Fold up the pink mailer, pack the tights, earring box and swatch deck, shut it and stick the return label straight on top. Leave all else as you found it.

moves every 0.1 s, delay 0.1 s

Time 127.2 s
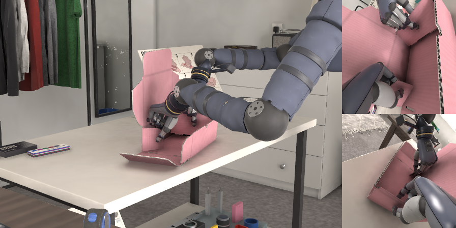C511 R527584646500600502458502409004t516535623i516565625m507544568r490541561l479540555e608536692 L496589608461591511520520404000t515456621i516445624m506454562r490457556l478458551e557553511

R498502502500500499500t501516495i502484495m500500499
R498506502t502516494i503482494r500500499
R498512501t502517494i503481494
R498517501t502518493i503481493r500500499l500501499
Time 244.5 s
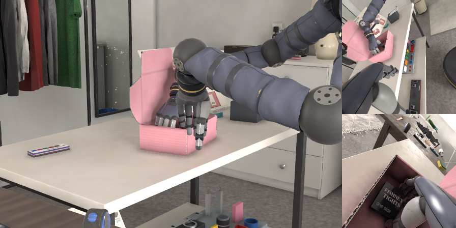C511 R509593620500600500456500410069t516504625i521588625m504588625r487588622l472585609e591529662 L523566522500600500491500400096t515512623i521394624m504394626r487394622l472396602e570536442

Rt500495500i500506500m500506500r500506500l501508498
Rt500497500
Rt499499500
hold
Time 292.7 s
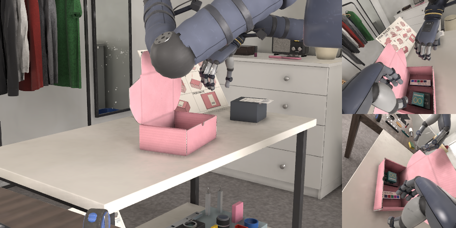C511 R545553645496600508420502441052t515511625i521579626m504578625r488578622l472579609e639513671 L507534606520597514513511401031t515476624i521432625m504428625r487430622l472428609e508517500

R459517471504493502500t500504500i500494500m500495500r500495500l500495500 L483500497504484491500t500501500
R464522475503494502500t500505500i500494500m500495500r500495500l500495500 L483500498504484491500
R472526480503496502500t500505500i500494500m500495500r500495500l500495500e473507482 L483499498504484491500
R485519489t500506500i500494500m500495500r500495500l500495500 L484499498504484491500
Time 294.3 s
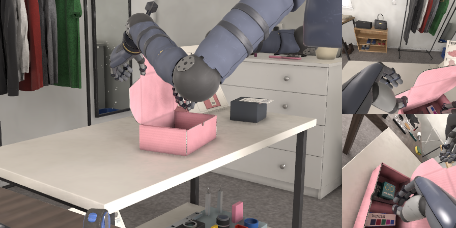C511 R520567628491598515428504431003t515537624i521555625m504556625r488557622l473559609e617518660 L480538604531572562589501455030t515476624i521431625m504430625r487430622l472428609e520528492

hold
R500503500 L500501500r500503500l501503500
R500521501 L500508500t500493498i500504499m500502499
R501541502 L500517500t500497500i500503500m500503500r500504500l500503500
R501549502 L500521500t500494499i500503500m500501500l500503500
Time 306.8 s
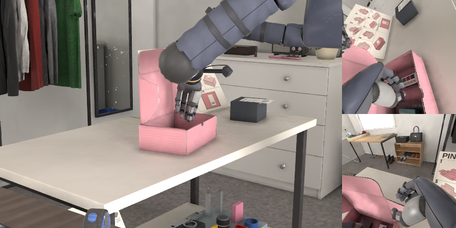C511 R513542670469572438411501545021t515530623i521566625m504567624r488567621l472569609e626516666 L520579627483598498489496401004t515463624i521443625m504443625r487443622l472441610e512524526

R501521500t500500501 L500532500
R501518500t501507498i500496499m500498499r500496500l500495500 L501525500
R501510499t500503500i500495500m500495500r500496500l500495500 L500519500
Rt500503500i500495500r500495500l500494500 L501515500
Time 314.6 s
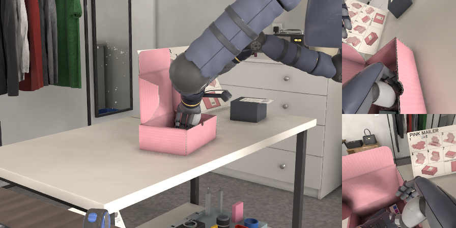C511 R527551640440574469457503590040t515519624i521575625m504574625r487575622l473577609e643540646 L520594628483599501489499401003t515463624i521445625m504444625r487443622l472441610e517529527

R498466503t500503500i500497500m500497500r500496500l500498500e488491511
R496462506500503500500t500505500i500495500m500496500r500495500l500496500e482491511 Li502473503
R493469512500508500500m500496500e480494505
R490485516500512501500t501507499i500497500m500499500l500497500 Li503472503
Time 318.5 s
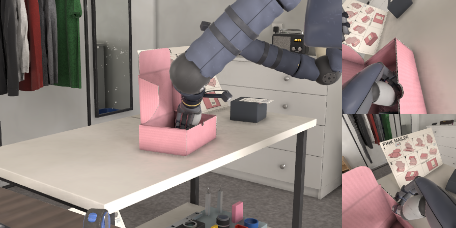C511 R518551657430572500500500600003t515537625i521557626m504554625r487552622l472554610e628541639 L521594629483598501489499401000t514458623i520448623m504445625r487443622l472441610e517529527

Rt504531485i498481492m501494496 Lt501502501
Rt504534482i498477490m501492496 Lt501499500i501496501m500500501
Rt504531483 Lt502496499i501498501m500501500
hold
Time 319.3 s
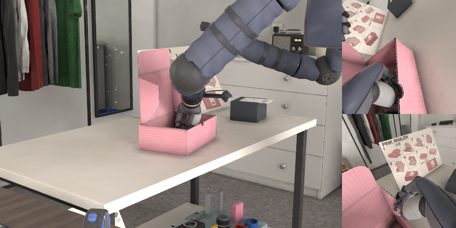C511 R518552657430572501500499600000t516542623i520556626m505553624r487549622l472551609e628541639 L521594629483598500489499401000t514459623i520449623m504445624r487443622l472441610e517529527

R496500496500503500500t501518493i500487495m500495498 Lt502495498
Rt500502500i500499500m501500500 Lt502496499m500501500
Rt500499500i500501500m500502500r500502500l500502500 Lt502497499
Rt499498500i499502500m500503500r500503500l500503500 Li501498501m500499500
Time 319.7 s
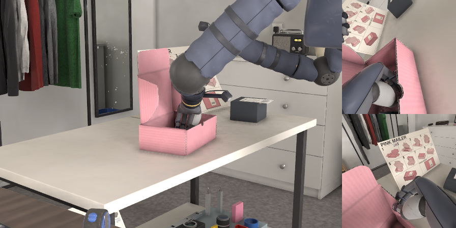C511 R517552656431572503504499600000t517541624i521557626m504553624r487549622l472551609e626541638 L521594629483598500489499401000t514459623i520449623m504446624r487443622l472441610e517529527

Rt499497499i500503499m500504500r500505500l500505500 Lt502499500
Rt500497499i500503499m500504500r500505500l500504500 Li500497502
Ri500503500r500503500 Lt501498500i500498502
Ri500502500 Lt501497499i500498501
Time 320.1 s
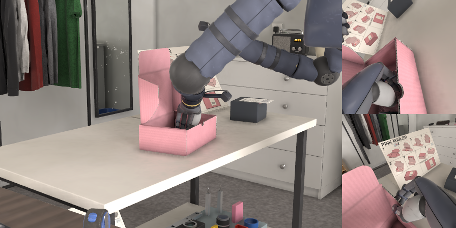C511 R517551656430572503503500600007t516538623i520561626m504558624r487554622l472556609e626541638 L521594629483599501489499401000t514459623i520449623m504445624r487443622l472441610e517529527

R499502499t499495501i500503500m500504501r500508500l500507500 Lt502498499
R501503495500497501500t499495501i501501500m500504501l500508500 Lt501499500
R502503492500495502500t499492501i501503500m500507501r500508499l499510501 Li500497502
R503503492499494502500r500506500l500507500 Lt502497499i500499501
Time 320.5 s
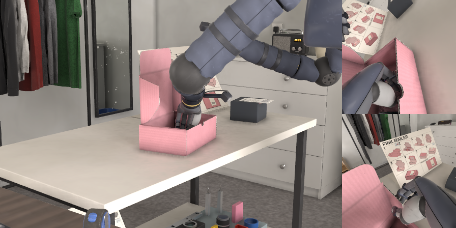C511 R518552654429571501500499600015t516533624i521564626m504562625r487562622l472563609e627542637 L521594629483599501489499401000t514458623i520448623m504445624r487443622l472441610e517530527

R501503492499494501500t499493500i500504499m500506500r500507500l501507500
R498501492499494500500i500504499 Lt502498499i501498501
R496500492498494499500t500494500i500506499m500505500r500506500l501506500 Lt502499500i501497502
R494499492498494499500l500504500 Lt502497499i500498501
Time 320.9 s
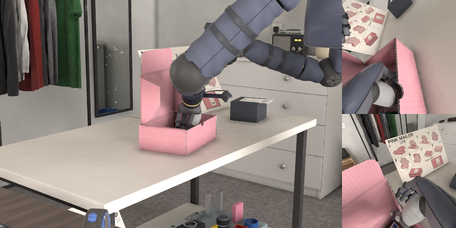C511 R518552651429570494493501600027t515526624i521569625m504568625r487568622l472570609e631542638 L521594629483598501489499401000t514459623i520449623m504445624r487443622l472441610e517530527

R492498492497493499500t500495500i500505500m500505500r500505500l500505500 Lt501496499i500498501
R488498491496492498500t500496500 Lt501497499
R484498493495491497500i500502500e488492509
R480500495496491497500i500499500e485489510 Lt502497499
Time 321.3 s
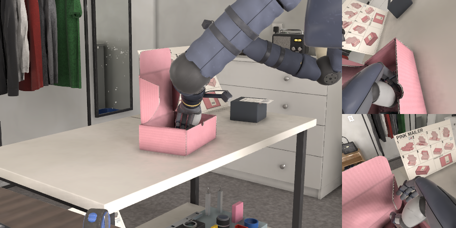C511 R515551646432571482481506598040t515520624i521577625m504573625r487574622l473576609e629541640 L521594629483598501489499401000t514459623i520449623m504445624r487443622l472441610e517530527

R478501499497491497500
R477503502498493498500i500498500 Lt502496499
R478504505499495500500i500498500 Lt502495499i500499501m500501500
R479504507499497500500
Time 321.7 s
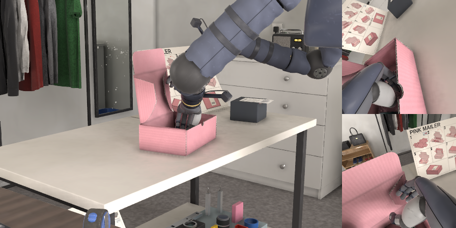C511 R506551645437572472470511595040t515519624i521575625m504574625r487575622l473576609e622537643 L521594629483598501489499401000t514459623i520449623m504445624r487443622l472441610e517529527

R483504508i500499500
R490502505500499500500i501500500 Lt502497499i501498501
Lt502499500m500499501
Lt501500500i501497502
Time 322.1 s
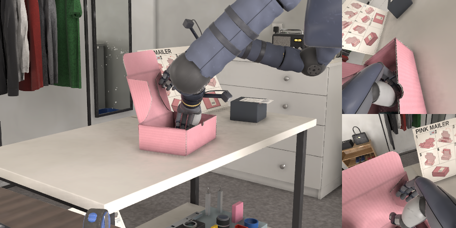C511 R501552647437572470468511594039t515519624i520573625m504574625r487575622l473576609e618535643 L521594629483598501489499401000t514458623i520449623m504446624r487443622l472441610e517529527

Ri501502501 Lt501501501i500496502m500498501
Lt501502501
R506501499i500503501
R521499496501498499500
R534498494502497499500i500504501 Lt501503501
R538498492502496500500i500503500e536506510 Li501495502
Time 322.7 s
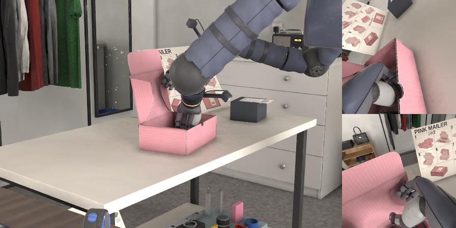C511 R505552646438572470467510594039t515519624i521573625m504574625r487575622l473576609e621536644 L521594629483599501489499401000t514458623i520449623m504444625r487443622l472441610e517529527

R538500490503495500500e538505510
R538502488505493501500e540504508
R530504489504494501500e535503505
R515503495i500498500
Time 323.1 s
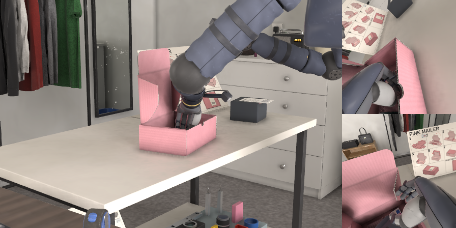C511 R522551642439574470460505592040t515519624i521576626m504574625r487575622l473576609e638538647 L521594629483598501489499401000t514458623i521449623m504444625r487443622l472441610e517530527

R503501500500499500500
R498501501
hold
hold
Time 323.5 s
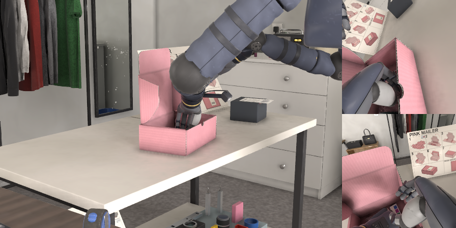C511 R527551640440574469458503591040t515519624i521574626m504574625r487575622l473576609e642539648 L521594629483598501489499401000t514459623i521449623m504444625r487443622l472441610e517529527

hold
R499490502505495496500t500503500i500496500m500496500r500496500l500496500
R499479503510489493500t500505500i500495500m500495500r500495500l500495500
R499475503511487492500i500494500m500495500r500495500l500495500
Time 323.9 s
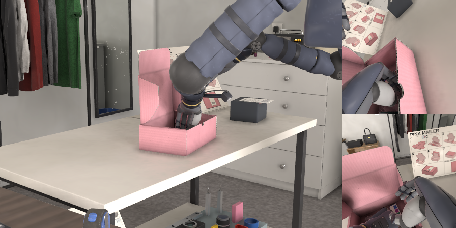C511 R527550640442576470455501589038t515520624i521573626m504573625r487574622l473576609e641537650 L521594629483598501489499401000t514459623i521449623m504444625r487443622l472441610e517530527

R499476502511487492500t500504500i500495500m500496500r500495500l500496500
R499475502511487492500t500504500m500497500
R498476502511487492500t500508499i500496499m500497499
R495476502512487492500t500502500i500499500m500499500
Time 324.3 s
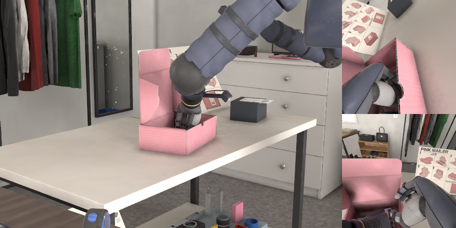C511 R528539641457586474439493579026t515525624i521567626m504567625r487567622l472570609e635529658 L521594629483598501489499401000t514459623i521449623m504444625r487443622l472441610e517529527

R491476503512488492500
R480476507513489492500i500501500e469471512
R469476510513489492500i500501500
R462476512514490492500
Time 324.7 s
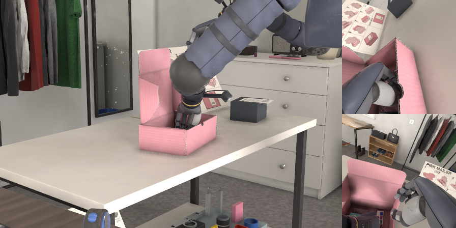C511 R526530642470594483426488566023t515528624i521566625m504566625r487567622l472569609e625518664 L521594629483598501489499401000t514459623i521449623m504444625r487443622l472441610e517530527

R460478512514490492500
R461485512513491493500
R466492511511492495500
R479497507507496497500
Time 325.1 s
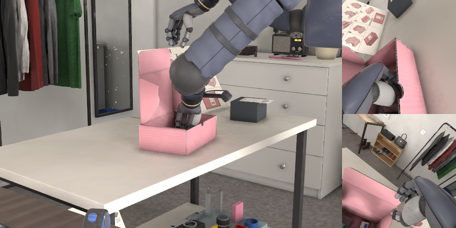C511 R511520647483599499415486551024t515527624i521566625m504566625r487567622l472569609e608504664 L521594629483598501489499401000t514459623i521449623m504444625r487443622l472441610e517529527

R492500504503499499500
hold
hold
hold
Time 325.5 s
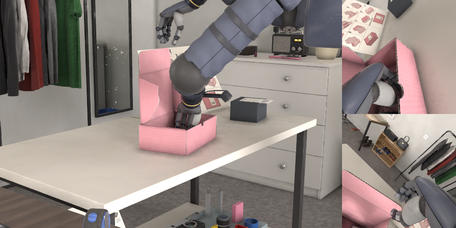C511 R504518650487599507412485544024t515527624i521566625m504566625r487567622l472569609e603501662 L521594629483598501489499401000t514459623i521449623m504444625r487443622l472441610e517529527

hold
R499510500t500503500i500498500m500499500r500497500l500497500
R499520501t501513497i500493499m500496499r500494500l500494500
R499524501t500505500i500495500m500495500l500495500
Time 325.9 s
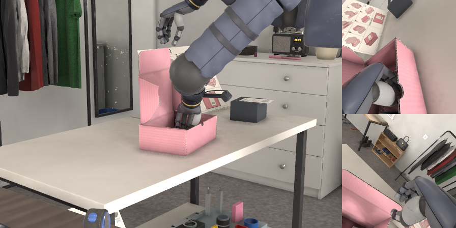C511 R504520650487599507412485545023t515528624i521566625m504566625r487566622l472569609e604502662 L521594629483598501489499401000t514459623i521449623m504444625r487443622l472441610e517529527

R499523501500500500500t500502499i500498499m500499500l500496500
R500523500t500503499i500499499m500501501r500497500l500496500
R499523501t500506498i500499500m500501502r500497500
Rt501507499i500499501
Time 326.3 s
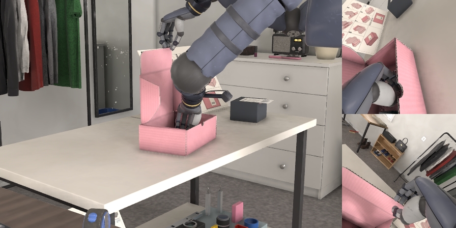C511 R504523650483598509412481544009t515535623i521559623m504559621r487560622l472562609e605505662 L521594628482598501489499401000t514459624i521448624m504444625r487443622l472441610e517529527

Rt501505499i500499501l500499500
Rt500504499i500500501m500503503
Rt500504498i500500501m500503503r500499500l500499500
Rt500505498i500499501l500499500
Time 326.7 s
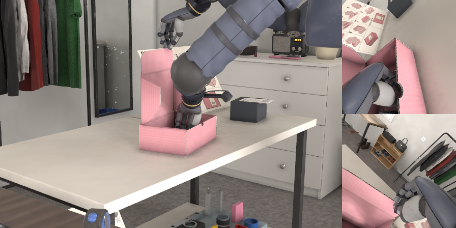C511 R504523650483598509412481544000t516542621i521555622m504555620r487558622l472560609e605505662 L521594628482598501489499401000t514460624i521448624m504444625r487443622l472441610e517530527

Rt501505498m500503503
Rt500497501i500503502m500505504l500499500
Rt500493503i500506503m500507505r500499500
hold
Rt500501500i500503502m500505504
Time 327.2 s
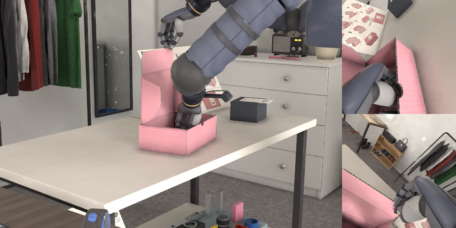C511 R504523650483598509412481544001t516539623i521554622m504555620r487557622l472559609e605505662 L521594628482598501489499401000t514460624i521448624m504444625r487443622l472441610e517530527

Rt502517493i500496500m500501503l500499500
Rt502518492i500495499
Rt502515494i500496500m500501503r500499500
Rt502509497i500498501m500503504
Rt501504499i500501502m500504504
Rt501499500i500503502m500505504r500499500l500499500
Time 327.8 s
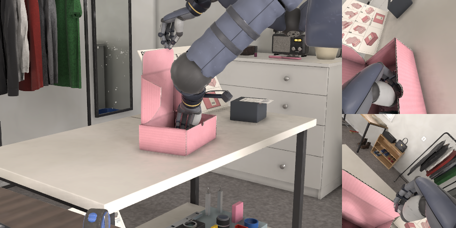C511 R504523650483598509412481544000t515544621i521552622m505553620r487556622l472558609e605505662 L521594628482598501489499401000t514460624i521448624m504444625r487443622l472441610e517530527

Rt500498500i500504502l500498500
Rt501500500r500499500
Rt501502500i500503502
Rt501504499i500502502m500504504
R499522501499500498500t501505499
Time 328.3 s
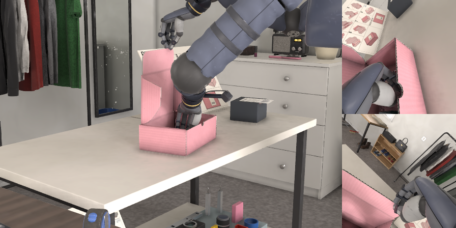C511 R504523650483598509412481544000t515541622i521552622m505553620r487554622l472556609e605505662 L521594628482598501489499401000t514460624i521448624m504444625r487443622l472441610e517530527

Rt501506498i500502502
Rt501507498i500501502
R496503503500500499500t501506498 L497503502500500500500
Rt501507497m500503503r500499500
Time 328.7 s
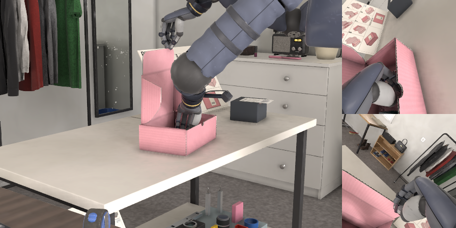C511 R504522650482598509412480544000t515542622i521552623m505553621r487554622l472556609e606505662 L521594628482598501489499401000t514460624i521448624m504444625r487443622l472441610e517530527

Rt502508497i500497499m500500501l500499500 Lt501502500
Rt502509497r500498500 L499503499499500500500
Rt502509497i500495498
Rt502510496m500499501 Lt500501500
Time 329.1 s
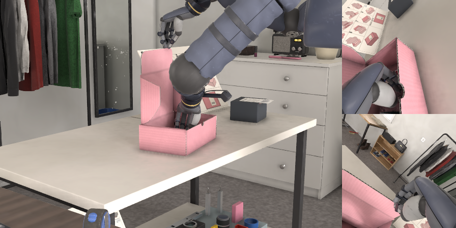C511 R503522650482598509412480544000t515544622i521553624m505554623r487553622l472555609e605505662 L520594629482598501489499401001t515462624i521446624m504444625r487443622l472441610e517530527

Rt502510496 L499504500i500497501
R500506501499500499500t502504498i499498499m499502501r500503500l500502500 L499507499499500500500i500496501
R500507500498500497500t500493501i500505501m499507502r500508500l500507500 L499511497498500500500i500495502
R500508501498500496500t500486503i500510502m499510503l501508500 L498514495497500500500i500494502
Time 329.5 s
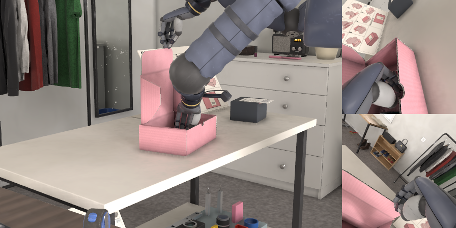C511 R503522650483598509412481544000t515544622i521554624m504553622r487554622l472556609e605505662 L520594629482598501489499401002t515463624i521447624m504444625r487443622l472441610e517530527

R499510502498500497500t500489503i500506502m500507504 L498517494i500493503
R499518502t500494502m500506504r500502500 L498518494
R499526502t500504501i500496500m500502504r500495500l500496500 Lt501500501i501492503
R499527502t500506500i500493500m500502505 Li501491503
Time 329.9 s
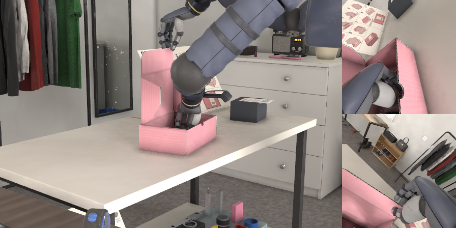C511 R504523650484598508412482544009t515533625i521561626m504554620r487560622l473563609e605505662 L520594629482598502488499401002t514463624i520447624m504444625r487443622l472441610e517529528

Rt500507500i500493500r500495500l500496500 L497518494496500499500i502490503
Rt500503499i500493499m499509509r500494500l500495500 Li502490503
Ri500495499 Lt501502500i502490503
Rm499510510l500495500 L498519495i502489503
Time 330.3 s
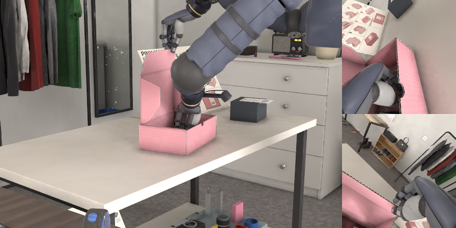C511 R504524650484598508412482544000t515534626i521552626m505546615r487553622l472556609e606506662 L520594629483598501488499401001t515461624i521446624m504444625r487443622l472441610e517529528

Rm499510510 Lt501503500
Rm499508509 Li502488504
Ri500499500m500505506 Li502487504
Rm500503505 Lt500502501
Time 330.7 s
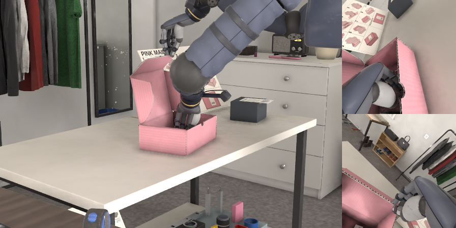C511 R504528650486599507412484544000t515537624i521552626m504548621r487551622l472553609e606507661 L520594629483599501488499401002t515463624i521447624m504444625r487443622l472441610e517529528

Rt501506498i500496498m500506503r500497500l500497500 Li501486504
Rt501510497i499494498m500505503r500501500l500501500 Li501485504
Rr500497500l500498500 Li501484504
Rt500506499i500496499l500498500
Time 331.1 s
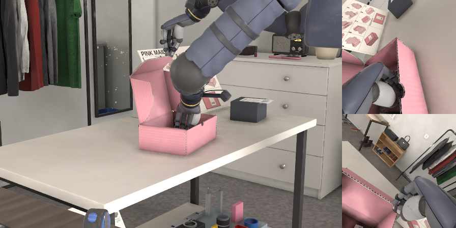C511 R504528650486599507412484544000t516541623i521550625m505548621r487550622l472552609e606507661 L520594629483599501488499401002t515462624i521447624m504444625r487443622l472441610e517529528

Li502483505
Rt500504499 Lt501503501i502483505
R497506502500500500500 Li502482505
R500507501503500505500t500505498m499504502 Li502481504
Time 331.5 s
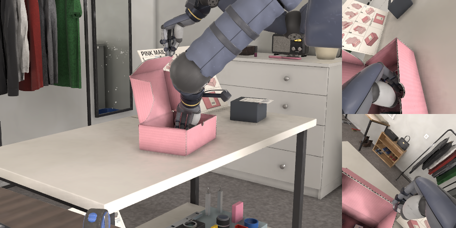C511 R504528650486599507412484544000t516542624i521550625m505548622r487547622l472549609e606507661 L520594629483599501488499401003t515463625i521447625m504444625r487443622l472441610e517529528

R503508499506500512500 Li502480504
R506509498507500515500 Li502479504
R506509498507500515500 Lt500501500
R505510499507500515500m500503503r501499499 Li502479504
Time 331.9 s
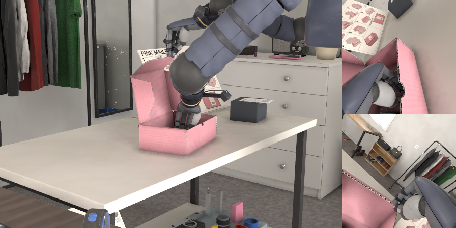C511 R506528648468594516416465542000t515542623i522550626m504548622r487547622l472549609e612512662 L520594629483599501488499401003t516463625i521446625m504444625r487443622l472441610e517529527

R504511499507500515500i499495498e524519498 Li502478504
R504512499507500515500
R504513499508500515500m500503502 Lt499501501
R503515499508500515500 Li502478505
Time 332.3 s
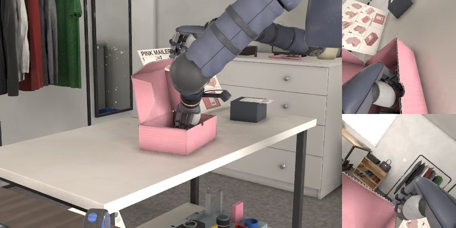C511 R509530647448581526427442537000t515542623i521551626m504549623r488546621l472549609e622521661 L520594629483599501488499401003t515463624i521446624m504444625r487443622l472441610e517529527

R503516499507500516500 Li503477505
R503519500507500515500 Lt499502500
R503522500507500514500e519521483 Li503476504
R502523500507500513500r500501500 Lt500499499
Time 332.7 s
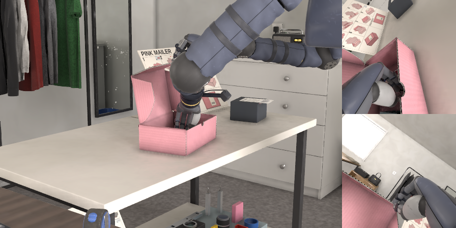C511 R511534646431564535443423529000t515542623i521552626m504549623r488546621l472549609e631531655 L520594628483599501488499401004t515464625i521446625m504444625r487443622l472441610e517529527

R501523501506499513500 Li503476503
R500523501506500512500 Li502475504
R499522501505500511500t501504499i499494498 Li502475504
R498517501t501502500i499497499m500504502r499503500l500502500
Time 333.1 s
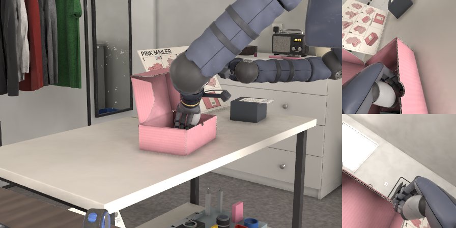C511 R512541646422548539457412522000t515542623i521552626m504550623r488547621l472549609e637538648 L520594628483599501488499401003t515463624i521445625m504444625r487443622l472441610e517529527

R498511501500499500500t500497500i500503500m500506502r499507501l500507500 Li503475504
R499507502498500497500t500492501i500507500m500510502r499513501l501509500 Li503474504
R499506502498500496500t500494501i500504499m500506502r500508500l500506500
R499506502498500496500t500491501i500509499m499511502r500508500l500510500
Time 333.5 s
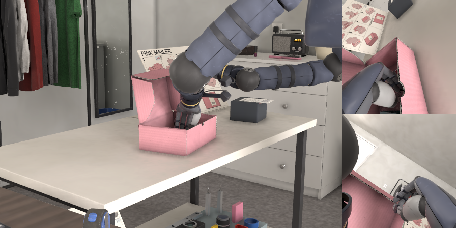C511 R513545645420545540460411521004t515538624i521558626m504556624r487557622l473557609e638539646 L520594628483599501488499401003t515463624i521445625m504444625r487443622l472441610e517529527

R499506502498500496500t500496500i500505498m499507501r500503500l500506500 Li503474504
R499507502498500496500t500493500i500510498m499512500r500507500l500508500
R498507503497500495500t500496500i500505499m500507500r500504500l500504500 Li502474504
R497507504497500494500t500493500i500508499m500511500r500507500l500507500 Li502474505
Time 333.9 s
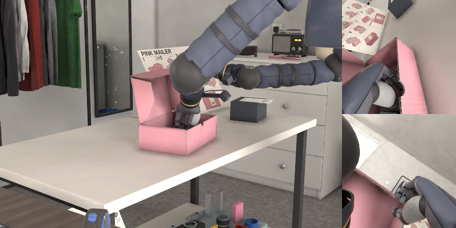C511 R514547644423550538455414522021t515531624i521568624m504566625r487563621l473565609e639539646 L520594628483599501488499401004t515463624i521444624m504444625r487443622l472441610e517529527

R496507504497500494500t500494500i500506500m500509501r500506500l500507500
R496508504497500494500t500493500i499506500m500509501r500506500l500507500
R495508504496500493500t500493500i499505500m500509500r500506500l500506500
R493511506495500491500r500505500l500504500
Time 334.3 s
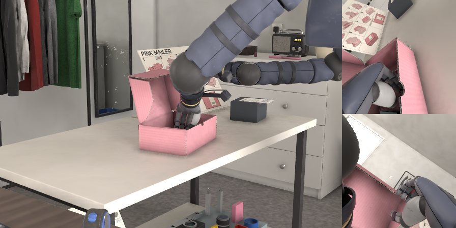C511 R514549644427558536448419526038t515523624i521577624m504576625r487571622l472573609e638539646 L520594628483599501488499401003t515463624i521445626m504444625r487443622l472441610e517529527

R491511506495500490500t500494500i500503500m501507500r500506500l500506500
R498501503494500488500i500500501l500504500
R505489500493500487500t501495500i500501501m500505501r500505500l500505500 Li503473503
R509484498492500485500e494482521
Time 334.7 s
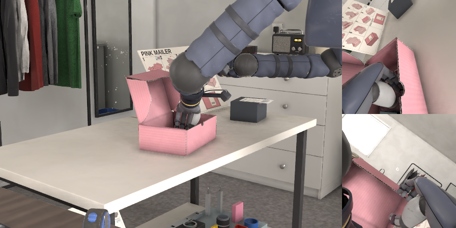C511 R514550645437571531436430532050t514517624i521583625m505583625r487577622l472579609e636536649 L520594628483599501488499401003t515463624i521445626m504444625r487443622l472441610e517529527

R508483498492500484500t500496500m500503500r500504500l500503500e489481520 Li503472503
R505484499492500484500m500502500l500502500e485480517
R501485501492500484500t500497500m500503500r500503500l500503500
R499485502491500483500m500502501
